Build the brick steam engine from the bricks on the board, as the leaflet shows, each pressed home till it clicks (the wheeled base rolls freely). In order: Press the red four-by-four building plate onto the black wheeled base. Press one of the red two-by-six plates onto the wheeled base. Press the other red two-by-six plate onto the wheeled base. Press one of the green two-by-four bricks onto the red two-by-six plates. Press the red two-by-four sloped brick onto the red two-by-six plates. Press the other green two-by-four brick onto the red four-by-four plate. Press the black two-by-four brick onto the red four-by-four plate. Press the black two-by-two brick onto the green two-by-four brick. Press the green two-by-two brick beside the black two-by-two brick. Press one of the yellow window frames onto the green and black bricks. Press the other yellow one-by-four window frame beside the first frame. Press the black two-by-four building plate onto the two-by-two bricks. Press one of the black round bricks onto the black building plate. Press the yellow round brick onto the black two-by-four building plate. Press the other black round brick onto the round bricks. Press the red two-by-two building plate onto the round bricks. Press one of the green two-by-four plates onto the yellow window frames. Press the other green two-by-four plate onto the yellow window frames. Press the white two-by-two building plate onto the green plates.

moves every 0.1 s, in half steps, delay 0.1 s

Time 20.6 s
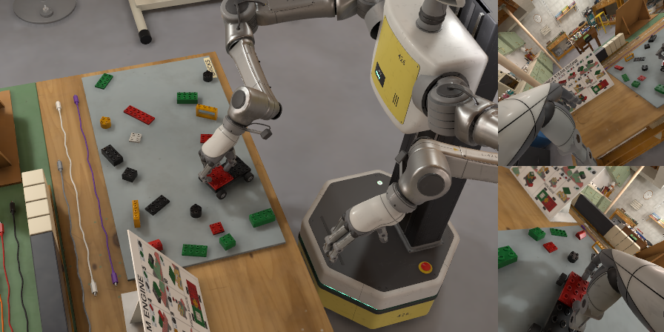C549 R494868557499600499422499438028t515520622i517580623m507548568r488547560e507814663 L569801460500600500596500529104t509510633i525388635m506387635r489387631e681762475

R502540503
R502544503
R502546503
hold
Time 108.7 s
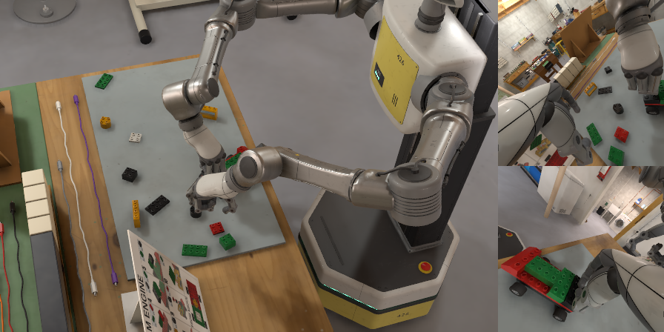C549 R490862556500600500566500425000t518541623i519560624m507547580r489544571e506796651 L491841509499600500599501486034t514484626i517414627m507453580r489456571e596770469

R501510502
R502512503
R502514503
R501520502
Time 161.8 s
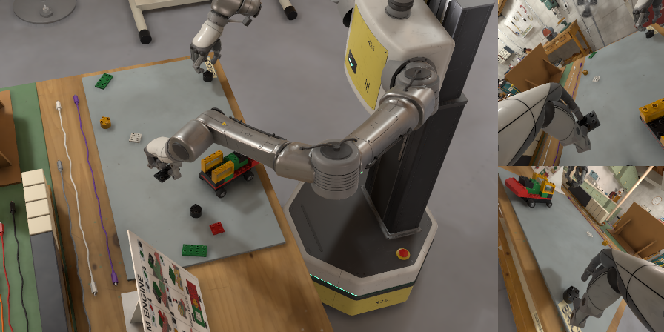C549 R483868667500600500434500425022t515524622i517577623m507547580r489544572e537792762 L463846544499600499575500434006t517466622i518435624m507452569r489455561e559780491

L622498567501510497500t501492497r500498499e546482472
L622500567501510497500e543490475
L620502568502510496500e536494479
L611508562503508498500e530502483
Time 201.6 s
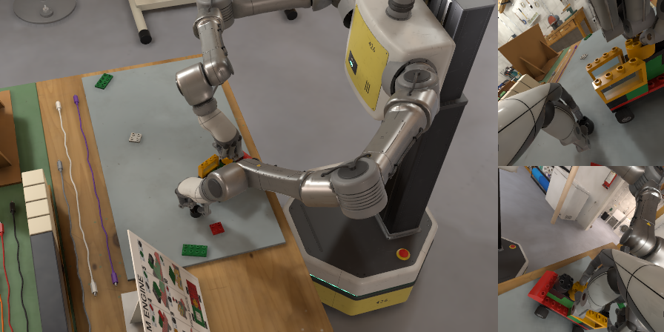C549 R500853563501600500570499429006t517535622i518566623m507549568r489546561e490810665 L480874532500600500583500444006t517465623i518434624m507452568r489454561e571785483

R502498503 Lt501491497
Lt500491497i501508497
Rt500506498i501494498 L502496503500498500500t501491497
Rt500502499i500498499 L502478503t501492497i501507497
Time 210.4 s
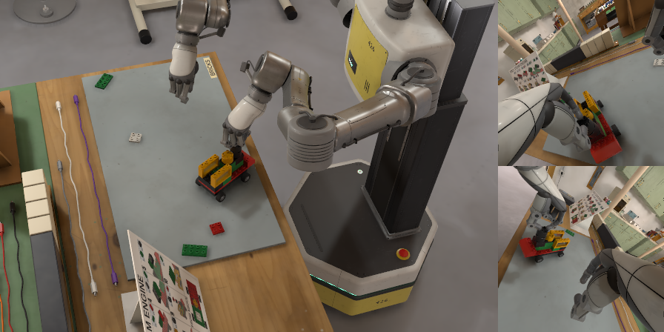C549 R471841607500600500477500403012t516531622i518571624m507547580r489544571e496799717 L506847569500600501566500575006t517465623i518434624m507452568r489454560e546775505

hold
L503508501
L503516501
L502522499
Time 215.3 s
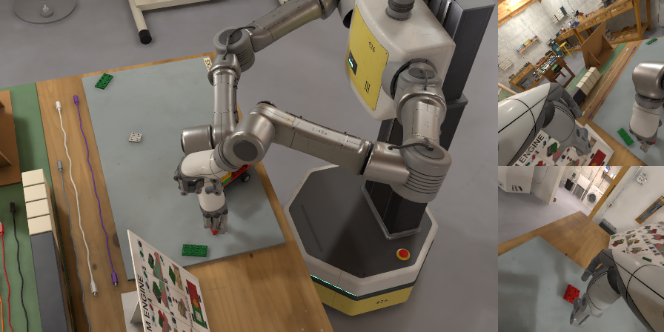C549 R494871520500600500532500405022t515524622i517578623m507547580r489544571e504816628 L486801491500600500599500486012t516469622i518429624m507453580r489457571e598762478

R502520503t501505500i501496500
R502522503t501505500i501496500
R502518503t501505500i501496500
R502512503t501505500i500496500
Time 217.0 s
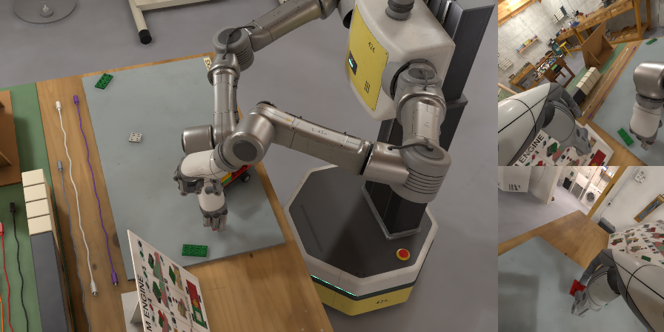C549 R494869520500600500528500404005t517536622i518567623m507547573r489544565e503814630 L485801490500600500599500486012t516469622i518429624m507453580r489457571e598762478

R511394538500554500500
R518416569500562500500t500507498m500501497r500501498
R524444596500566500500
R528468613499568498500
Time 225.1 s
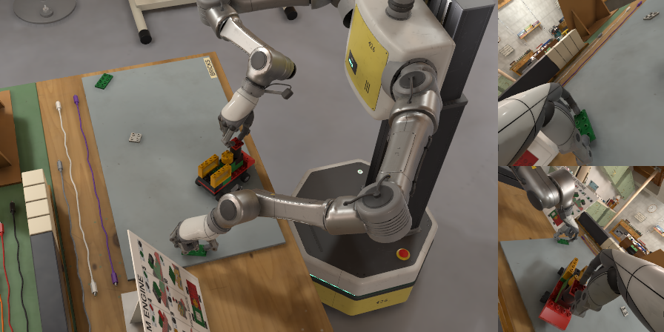C549 R506847570497600498429496429006t517536622i518568623m507549568r488547560e489808670 L480875502500600500600500497028t515481622i517420623m507453569r489455562e585795476

R500488504t500499500i500502500 L505408511500518500500t500492499m500499499r500499499e507434503
R491480513t500497500i500502500m500500501r500499501 L511400536500526500500
R474478526500498500500t499493500i499505500m500499505r500498505e495478537 L516408566500532500500
R448488548500496500500t499490500i499508500m500498508r501497507 L524438592499538498500
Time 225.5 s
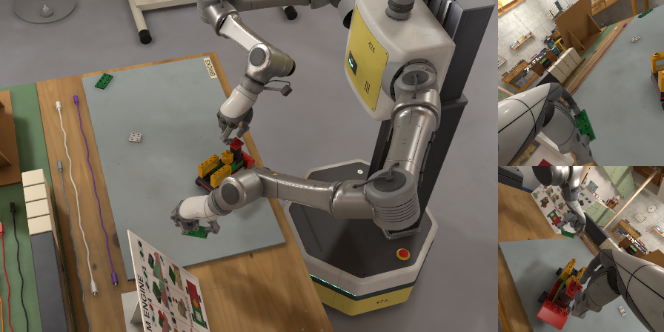C549 R504844571497600498429496429009t517534622i518570623m507549568r488546561e489807671 L482857507499600500598501483029t515481622i517420623m507452568r489454561e588783476

R426504567500494500500t498489500i498510500m500498508r501498507 L528464610499542498500
R412518581499492498500t498489501i499510502m499500506r500499505 L530480621502542499500
R405524585499490498500i499506501m499500504r500500503 L530488621502542499500e466488514
R405524585500490500500i500502500r500500502 L530490616502538499500
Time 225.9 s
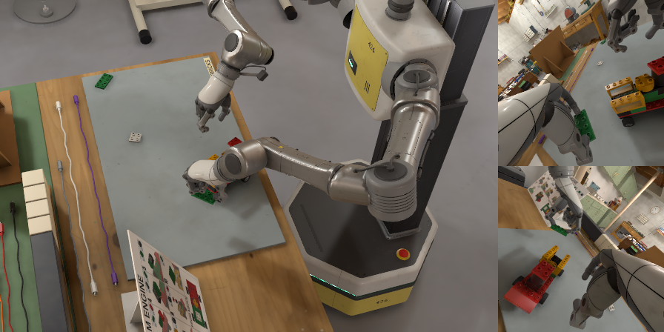C549 R488846585498600498433497426028t515521622i516582624m507547578r489543570e489806690 L487849530499600500589501455029t515481622i517420623m507452568r489454561e586778477

R405522585500488500500 L530490609502532499500
R405524585500488500500e526490585 L526494595502526499500
R403524586500488500500e526484574 L522500579500518500500
R403526586502488499500m500500501 L516508554500510500500
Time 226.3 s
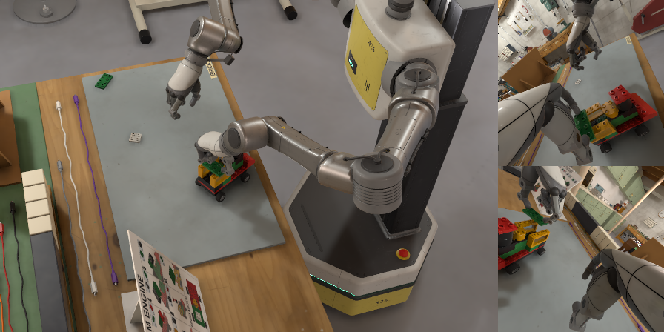C549 R464852605498600498441498419030t514518623i516583624m506547580r489543571e495804715 L493848553499600500576500436029t515481622i517420623m507452568r489454561e578777481

R405524585502486499500 L511514531502504499500
R405524585500486500500 L505510516502502499500
R405522585500488500500 L503502505
R405522585500488500500
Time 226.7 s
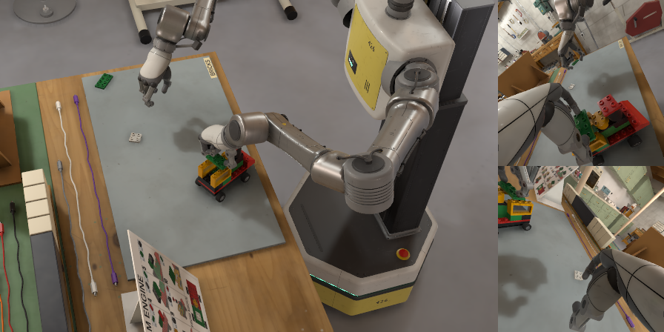C549 R446857621499600499449499414030t514519623i516583624m506547580r489543571e499802722 L494850557500600500575500434029t515481622i517420623m507452568r489454561e575778482

R406522582501488502500
R406522582503488501500
R406522582503488501500
R406522582501490502500
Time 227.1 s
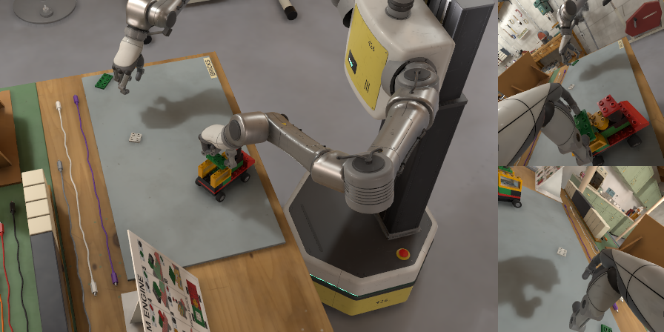C549 R425862639500600499457499410030t514518623i516583624m506547580r489543571e499802723 L494850557500600500575500434029t515481622i517420623m507452568r489454561e575778481

R411522579501490502500
R423520569503492501500
R436520556
R457518540504498502500
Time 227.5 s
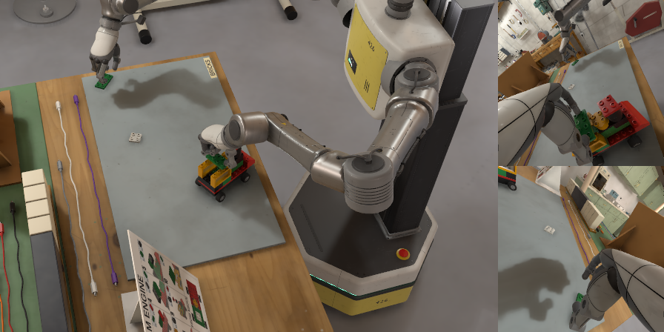C549 R406868655501600499463499407030t514518623i516583624m506547580r489543571e495807713 L494850557500600500575500434029t515481622i517420623m507452568r489454561e575778481

R475516523502498503500
R490508511
hold
R503498501503500501500
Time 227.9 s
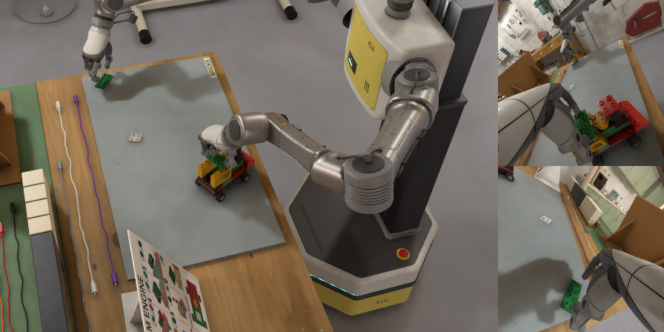C549 R401871659500600499464499407030t514518623i516583624m506547580r489543571e492809703 L494850557500600500575500434029t515481622i517420623m507452568r489454561e575778481

hold
hold
Lt500491498
hold
R506496498
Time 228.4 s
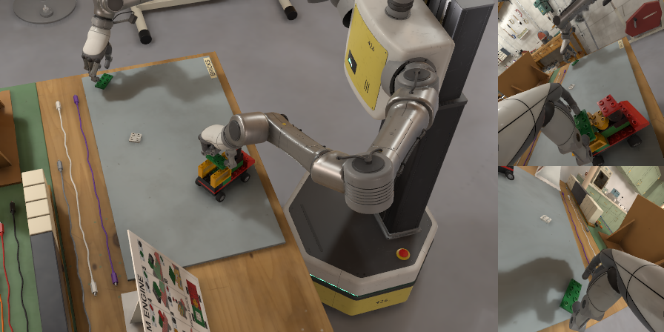C549 R401871659500600500464500407030t514518623i516583624m506547580r489543571e492809703 L494850557500600500575500434029t515481622i517420623m507452568r489454561e575778481

R508496497 L503500498
hold
hold
hold
L503502501
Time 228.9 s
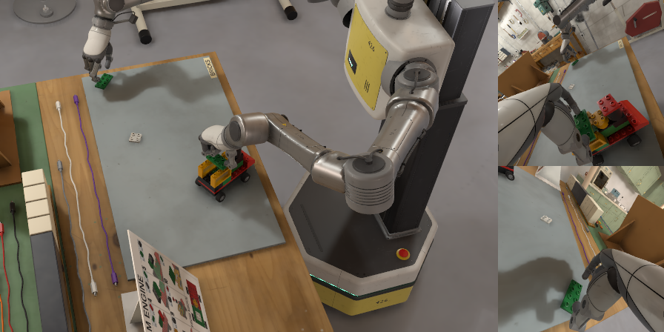C549 R401871659500600500464500407030t514518623i516583624m506547580r489543571e492809704 L494850557500600500575500434029t515481622i517420623m507452568r489454561e576778481

L503506501503500501500
R504496500 L504506500
L504502500
L504502502
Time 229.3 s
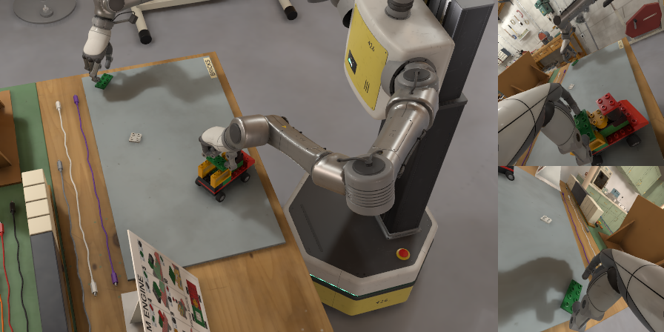C549 R401871659500600500464500407030t514518623i516583624m506547580r489543571e492809704 L494852557500600501575501434029t515481622i517420623m507452568r489454561e576779481

hold
L503502501
hold
L503502501t500492499
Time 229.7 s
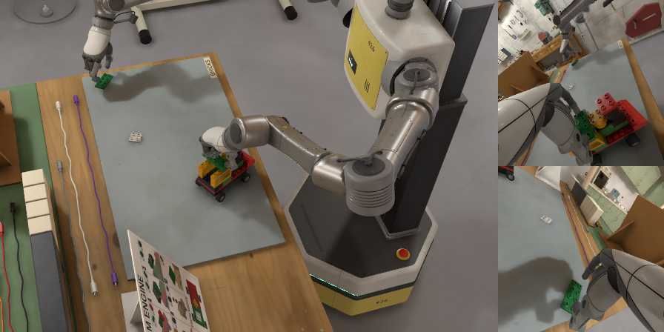C549 R401871659500600500464500407030t514518623i516583624m506547580r489543571e492809704 L495852557500600501575501434029t515480622i517420623m507452568r489454561e576780481

hold
hold
hold
L502498499
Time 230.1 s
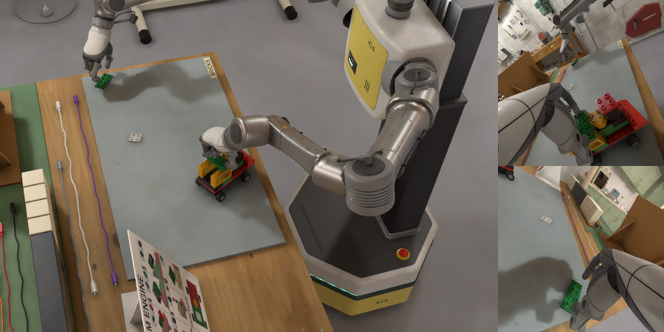C549 R401871659500600500464500407030t514518623i516583624m506547580r489543571e492809704 L495852557500600501575501434029t515481622i517420623m507452568r489454561e576780481

L502494499
hold
L504496502t500491498
L504500502t500491498
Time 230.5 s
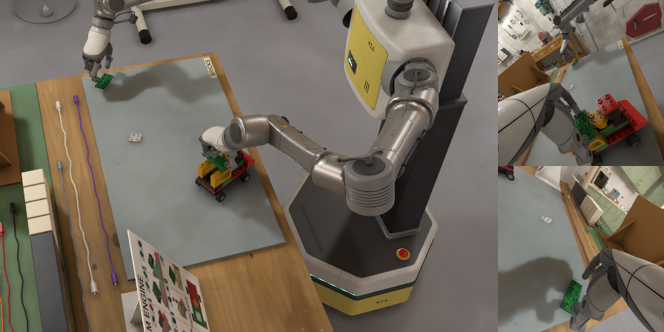C549 R401871659500600500464500407030t514518623i516583624m506547580r489543571e492809704 L495851557500600501575501434029t515481622i517420623m507452568r489454561e576779481

Lt500492498
L501502502t500492498
Lt500492499
L503502501t500492499
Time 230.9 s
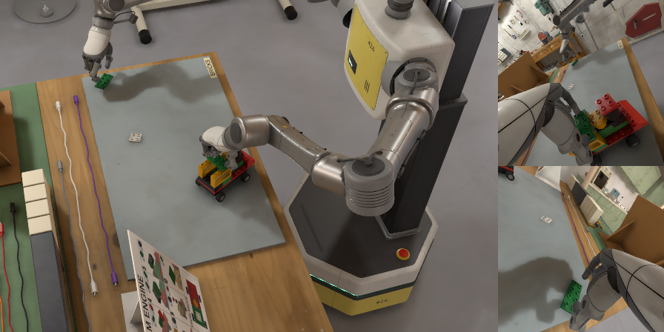C549 R401871659500600500464500407030t514518623i516583624m506547580r489543571e492809704 L495852558500600501575501434029t515481622i517420623m507452568r489454561e576780481

hold
L502502499t500491498
Lt500491498
Lt500492498
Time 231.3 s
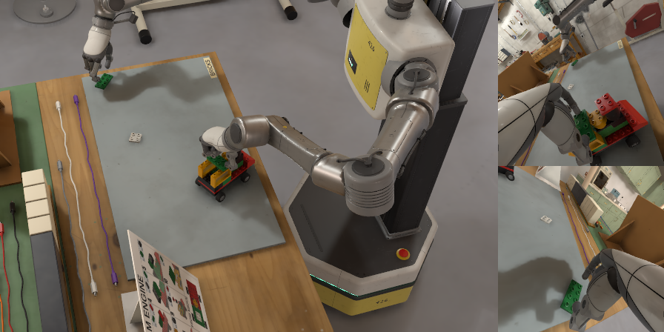C549 R401871659500600500464500407030t514518623i516583624m506547580r489543571e492809704 L495852557500600501575501434029t515481622i517420623m507452568r489454561e576780481

Lt500492499
Lt500492499
L503508501t500491499
L503516501t500492499
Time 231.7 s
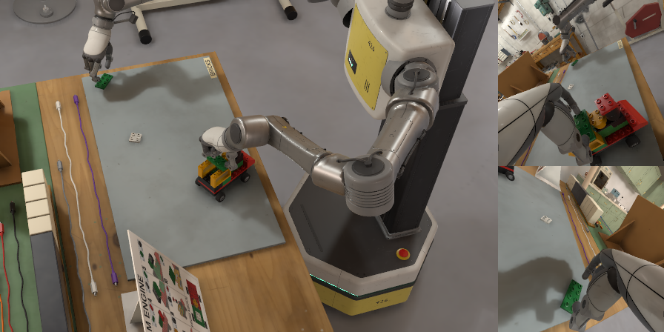C549 R401871659500600500464500407030t514518623i516583624m506547580r489543571e492809704 L495852557500600501575501434029t515481622i517420623m507452568r489454561e576780481

L503524501t500491499
L502526499
L503524498
L503522498
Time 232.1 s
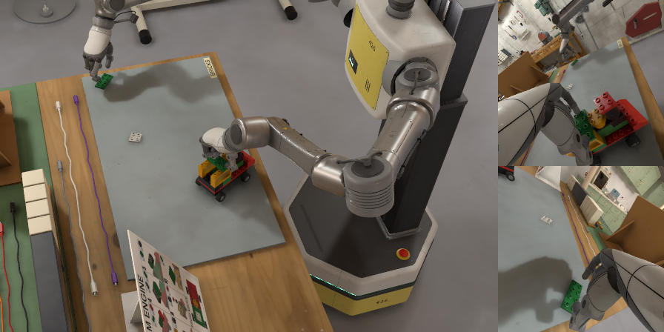C549 R402870659500600500464500407030t514518623i516583624m506547580r489543571e492809704 L495853558499600501575501434030t515482621i517420622m507452568r489454561e575781481

L503510498
L502500496
L502498499
hold
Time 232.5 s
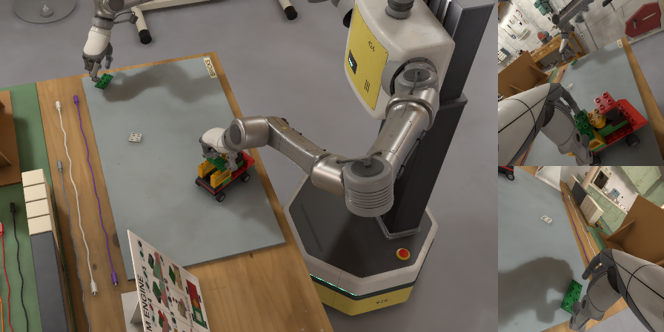C549 R401871659500600500464500407030t514518623i516583624m506547580r489543571e492809703 L494853557500600501575501434029t515481622i517420623m507452568r489454561e575781481

hold
hold
hold
R503500501 L502500499
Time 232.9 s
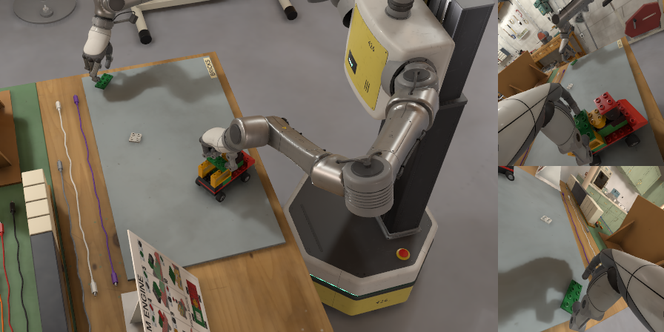C549 R401871659500600500464500407030t514518623i516583624m506547580r489543571e492809704 L495853558500600501575501434029t515481622i517420623m507452568r489454561e576781481

R504508500
R504518500
R504522500
R504518500
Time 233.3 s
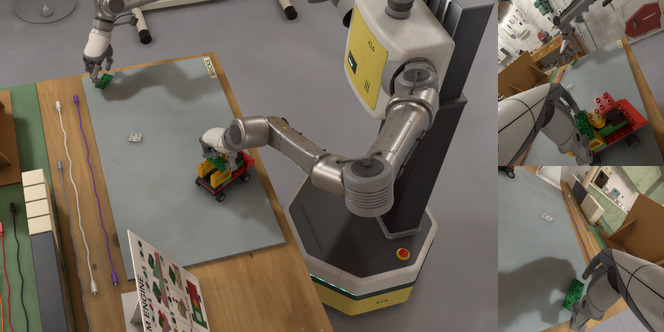C549 R401874659500600500464500407030t514518623i516583624m506547580r489543571e492810703 L495853558500600501575501434029t515481622i517420623m507452568r489454561e576781481

R504510500
R504506500
R503504501 Lt500492499
R503504501
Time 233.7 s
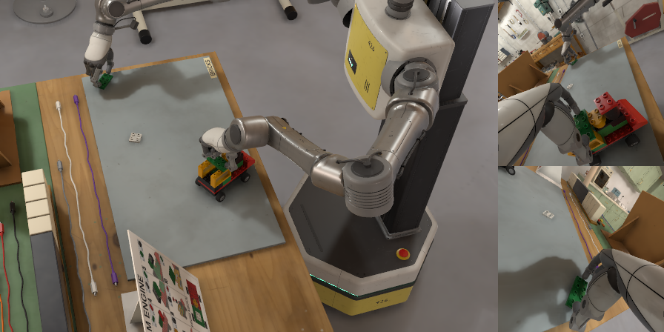C549 R402877659500600500464500407030t514518623i516583624m506547580r489543571e492812702 L495853557500600501575501434029t515480622i517420623m507452568r489454561e576781481

R504502500
hold
Lt500492499
Lt500492499
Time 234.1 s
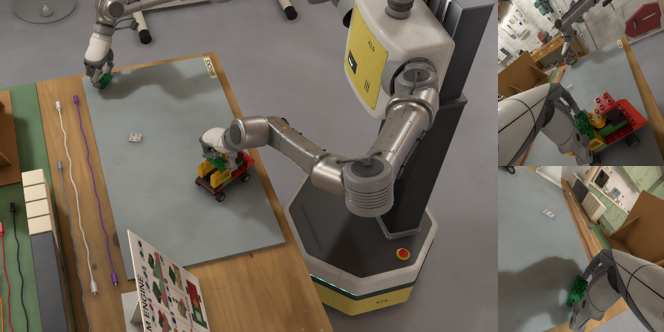C549 R402877659500600500464500407030t514518623i516583623m506547580r489543571e492812702 L495853557500600501575501434029t515480622i517420623m507452568r489454561e576781481

Rt500501499i500498500 Lt500492499
Rt501505500i501495500 Lt500492498
Lt500492498
Rt500499500i500499500 Lt500492499
Rt500502499i500497499m500500499 Lt500492499
Rt500505499i500494498m501500497r500501497 Lt500492499
Rt500507499i501493498m501500496r500500497 Lt500492499
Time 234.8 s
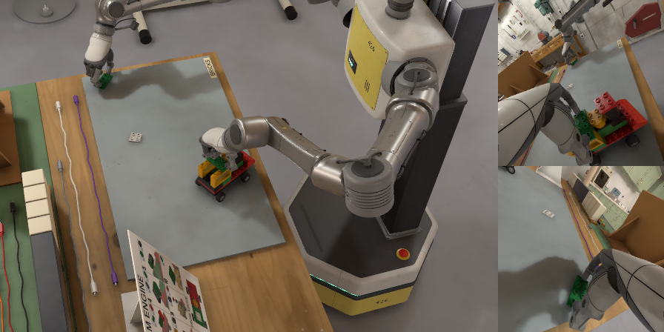C549 R402877659500600500464500407028t515519622i517580623m506547580r489543571e492812702 L495853557500600501575501434029t515481622i517420623m507452568r489454561e576781481

Rt500508499r500500497 Lt500492499
Rt500508498i501492498m500500497r500500497 Lt500492499
Rt500508498m500500497r500500497 Lt500492499
Rt500508498m500500497r500500497 Lt500492499
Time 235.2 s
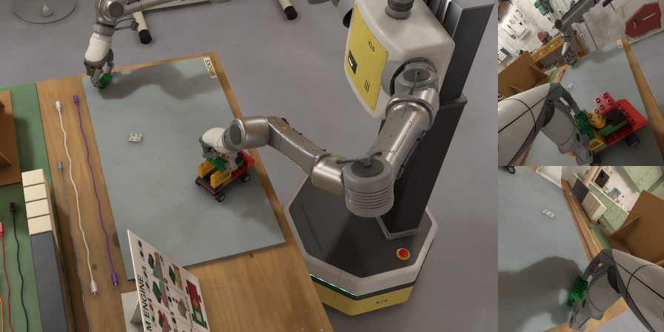C549 R402877659500600500464500407028t515520622i517580623m507547576r489544567e492812702 L495853557500600501575501434029t515481622i517420623m507452568r489454561e576781481

R504494500t500508499m500500497r500501497 Lt500494499i501506499
R504476500e495484496 Lt500498500i500502500
R503450501500498500500t500508499m500500497r500501497e496470498 L503498501t500501500i500499500
R503416501500492500500e496458493 L503494501
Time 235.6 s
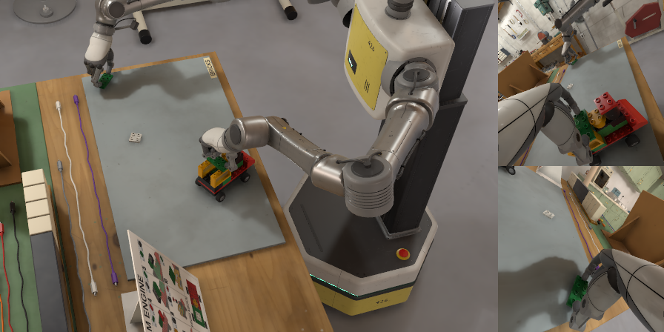C549 R402874659500600500464500407028t515519622i517580623m507547572r489545563e492809704 L495853557500600501575501434029t515481622i517420623m507452568r489454561e576781481

R507394496500488500500t500508498m500501497r500501498e490450488 L501488497t500501501i500498500
R516382485500484500500e491442489 L500476488t500502501i500498500m500500501r500500501
R530386469500478500500 L494468473500494500500t499503503i499496503m500501504r500501504
R552416440500476500500 L486470442500484500500m500500506r500501506e523474495
